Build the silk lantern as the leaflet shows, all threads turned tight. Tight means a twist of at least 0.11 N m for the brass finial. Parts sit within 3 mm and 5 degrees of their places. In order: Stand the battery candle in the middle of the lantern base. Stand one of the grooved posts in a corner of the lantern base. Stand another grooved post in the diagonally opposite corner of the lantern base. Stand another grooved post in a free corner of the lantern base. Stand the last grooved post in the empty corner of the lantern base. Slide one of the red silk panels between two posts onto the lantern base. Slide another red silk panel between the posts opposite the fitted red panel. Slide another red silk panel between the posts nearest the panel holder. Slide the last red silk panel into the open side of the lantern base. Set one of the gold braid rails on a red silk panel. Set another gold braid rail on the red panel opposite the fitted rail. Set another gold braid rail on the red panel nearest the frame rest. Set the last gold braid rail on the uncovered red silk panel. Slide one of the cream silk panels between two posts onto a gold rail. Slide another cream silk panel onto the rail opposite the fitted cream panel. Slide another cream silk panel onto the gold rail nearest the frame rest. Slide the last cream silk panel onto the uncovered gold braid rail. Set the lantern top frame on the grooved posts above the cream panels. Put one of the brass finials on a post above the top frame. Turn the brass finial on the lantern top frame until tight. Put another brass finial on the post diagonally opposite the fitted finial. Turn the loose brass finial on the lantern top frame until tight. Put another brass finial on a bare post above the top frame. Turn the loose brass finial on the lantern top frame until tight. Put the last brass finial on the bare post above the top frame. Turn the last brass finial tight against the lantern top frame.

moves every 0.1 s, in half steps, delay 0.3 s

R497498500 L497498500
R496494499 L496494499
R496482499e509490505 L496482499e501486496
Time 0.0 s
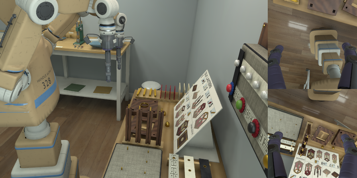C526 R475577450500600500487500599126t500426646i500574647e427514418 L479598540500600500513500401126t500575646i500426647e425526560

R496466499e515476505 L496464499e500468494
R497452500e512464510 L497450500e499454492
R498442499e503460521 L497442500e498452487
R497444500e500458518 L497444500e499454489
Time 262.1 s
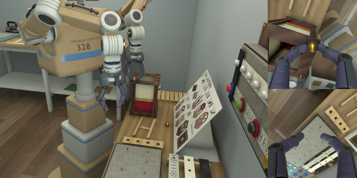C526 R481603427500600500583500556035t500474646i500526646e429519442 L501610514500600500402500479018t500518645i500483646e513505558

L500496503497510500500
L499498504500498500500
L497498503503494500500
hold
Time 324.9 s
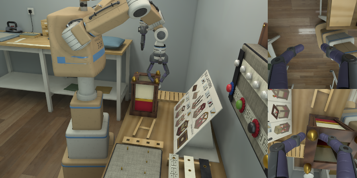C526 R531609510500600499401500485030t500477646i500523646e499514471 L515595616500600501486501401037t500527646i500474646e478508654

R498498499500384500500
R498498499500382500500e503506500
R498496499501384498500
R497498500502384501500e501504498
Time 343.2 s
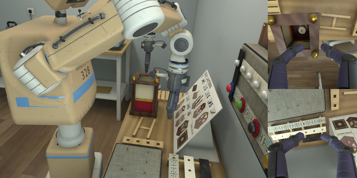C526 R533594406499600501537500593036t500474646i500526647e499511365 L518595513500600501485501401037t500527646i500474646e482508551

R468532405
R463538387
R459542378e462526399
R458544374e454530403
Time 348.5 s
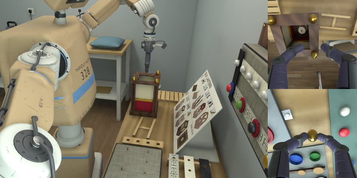C526 R491652274500600500539500592018t500483646i500517647e453555306 L518595513500600501485501401037t500527646i500474646e481508551

R523446617
R517460588502500501500
R509474557
R504482538
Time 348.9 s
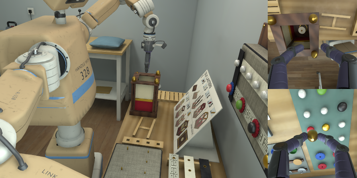C526 R496641297501600499539501592017t500483646i500517647e447553305 L518595513499600501485501401037t500527646i500474646e482508551

R504484535
R504484535
R506484536
R506484536
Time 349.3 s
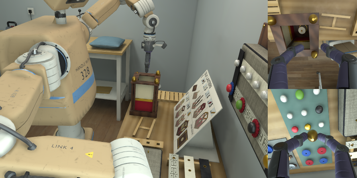C526 R499636309500600499539501592017t500483646i500517647e448552305 L518595513500600501485501401037t500527646i500474646e482508551

R508480543e519492503
R509472555e527474505 Le503498497
R512468566e535464509
R515458578
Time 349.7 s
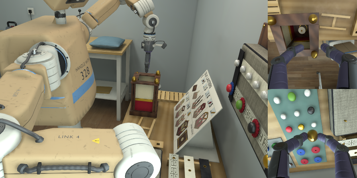C526 R500633316500600500539500592017t500483646i500517647e451551305 L518595513500600501485501401037t500527646i500474646e482508551

R517448597
R520446612
R522448613e578438541
R520452606e573436547
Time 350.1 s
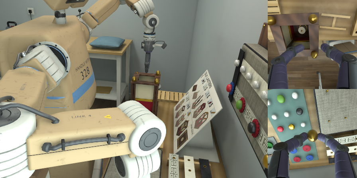C526 R503627329500600499539500592017t500483646i500517647e460544308 L518595513500600501485501401037t500527646i500474646e482508551

R515462584e557454541
R510470562
R504484535
hold
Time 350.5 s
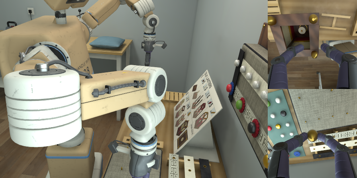C526 R508617351500600499539501592017t500483646i500517647e474532316 L518595513499600501485501401037t500527646i500474646e482508551

hold
hold
hold
R499496502
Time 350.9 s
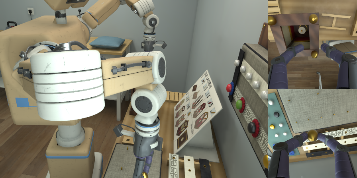C526 R509615357500600500539500592017t500483646i500517647e476530318 L518595513500600501485501401037t500527646i500474646e481508551

hold
hold
R497498500
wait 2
R499496502
B499500507
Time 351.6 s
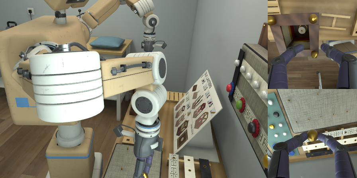C526 R509615356500600500539500592017t500483646i500517647e476531318 L518595513500600501485501401037t500527646i500474646e481508551

B497501520
B495502534
B494503547
B492504559
B491504569
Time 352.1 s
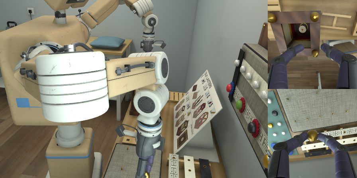C526 R512615359500600500536500593017t500483646i500517647e482530321 L515595516499600501489501401037t500527646i500474646e475508554

B490504573
B489505578
B489505578
B490505576
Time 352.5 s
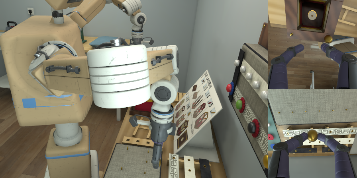C526 R522615376500600500519500598017t500483646i500517647e501530334 L498595531499600500506501400037t500527646i500474646e451508561

B491504569
B491504562
B493503551
B495502538
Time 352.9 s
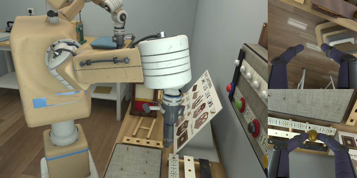C526 R531615400500600500497500600017t500483646i500517647e519530353 L473595545499600500528500404037t500527646i500474646e421508565

B497502525
B498501511
B500499510
B502497520
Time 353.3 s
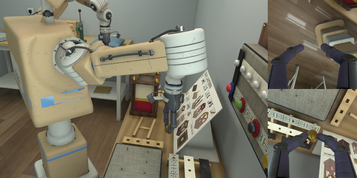C526 R534615415500600500484500599017t500483646i500517647e527530365 L457595551499600500541500409037t500527646i500474646e405508564

B503495534
B504493548
B505492560
B506491569
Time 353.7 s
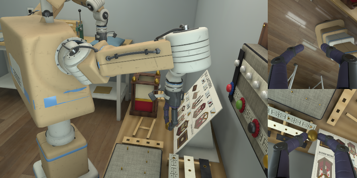C526 R536615420500600500479500598017t500483646i500517647e533530371 L452595553499600500545501411037t500527646i500474646e400508562

B506490574
B506490578
B506490579
B506491575
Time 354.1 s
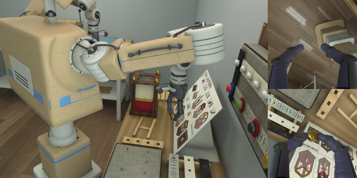C526 R543615439500600500462500593017t500483646i500517647e549530392 L438595556499600500560501420037t500527646i500474646e383508555

B506491568
B505492560
B504493550
B503495536
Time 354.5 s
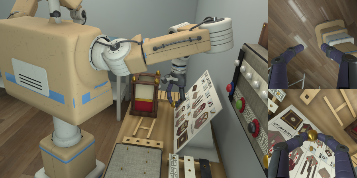C526 R546615465500600500443500582017t500483646i500517647e563530420 L418595556499600500576501435037t500527646i500474646e365508544

B502497523
hold
hold
hold
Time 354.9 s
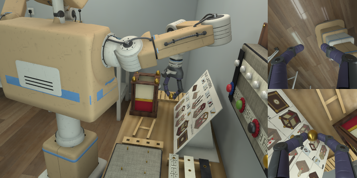C526 R546615481500600500433500574017t500483646i500517647e567530435 L407595553499600500584501445037t500527646i500474646e357508536

hold
hold
R498474499500476500500
R497450497500452500500e490464494
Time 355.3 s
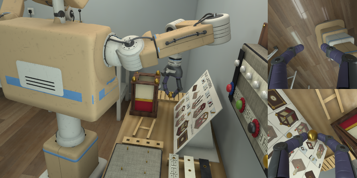C526 R546615482500600500432500573017t500483646i500517647e567530436 L406595553499600500584501446037t500527646i500474646e357508536

R496424499500426500500e481442489
R494410500500410500500e474432488
R492404503500404500500e468430491
R488402508500402500500e463430497
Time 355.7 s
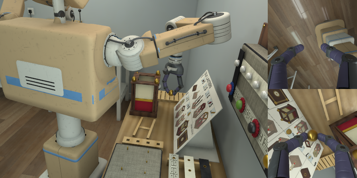C526 R546609481500600500417500556017t500483646i500517647e565524434 L407595553499600500584501446037t500527646i500474646e357508536

R479408516500402500500e460436510
R467414527500400500500
R452434541498402499500
R440456551500402500500
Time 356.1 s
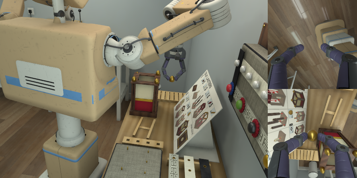C526 R544589483500600501400500491017t500483646i500517647e558510432 L407595553499600500584501446037t500527646i500474646e357508536

R434484559500402500500
R431506562500400500500e456480570
R433520563500400500500e455486574
R437524567502400501500e458498577
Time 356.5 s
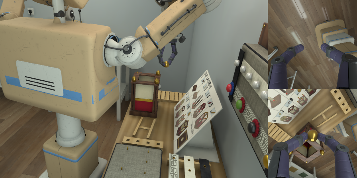C526 R534578492500600500430500429017t500483646i500517647e550502442 L406595553499600500584501446037t500527646i500474646e357508536

R445524571503402503500
R449524575503400503500
R458524577502402501500
R462524581502402501500
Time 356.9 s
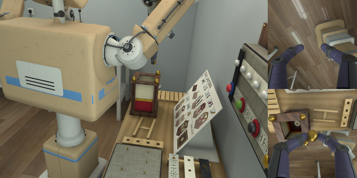C526 R521582506500600499494499400017t500483646i500517647e540500458 L406595553499600500584501446037t500527646i500474646e357508536

R468526583503402500500
R473528584503400500500e440536573
R474532583503400500500e443548573
R476538577502404501500i500475488e444558568
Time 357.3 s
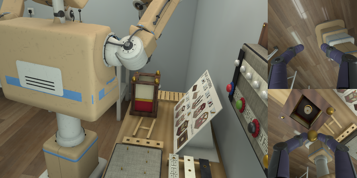C526 R512587523500600499560499420017t500483646i500517647e527503472 L406595554499600500584501446037t500527646i500474646e357508536

R482548564502410501500e453562558
R488554545503420500500e468556544
R496550520503448500500
R502542504503472500500
